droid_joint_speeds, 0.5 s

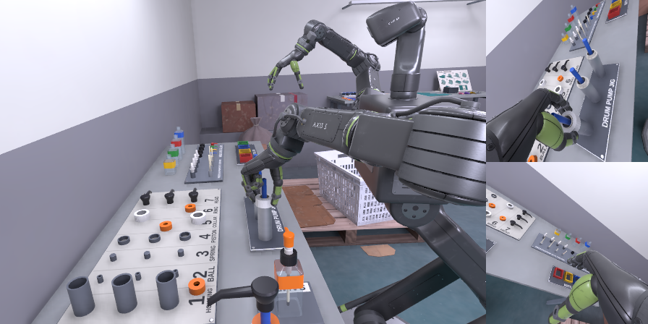R joints 21 118 23 113 116 -84 31, 327 -344 334, 0 0 -100, 100 0 0, 96, tips 15 -12 123, 21 106 124, 4 106 125, -13 107 122, -28 104 102. L joints 130 69 -119 137 83 -57 40, 372 188 109, -1 0 -100, -86 52 1, 37, tips 15 -19 125, 24 -71 126, 6 -72 125, -10 -43 56, -22 -42 51. Torso joints 342. Base. Camera 313 822 413, 16 -94 -31, -99 -15 -4

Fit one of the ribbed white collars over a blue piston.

[0.00, 0.00, 0.00, 0.00, 0.00, 0.00, 0.00, 0.00, 0.000, 0.000, 0.000, 0.000, 0.000, 0.000, 0.000, 0.000, 0.000, 0.000, 0.000, 0.000, 0.000, 0.000, 0.000, -0.03, 0.01, -0.01, 0.01, -0.04, 0.02, 0.01, 0.77, 0.000, 0.000, 0.000, 0.000, 0.000, 0.000, 0.000, 0.000, 0.000, 0.000, 0.000, 0.000, 0.000, 0.000, 0.000, 0.000, 0.000, 0.000, 0.000]
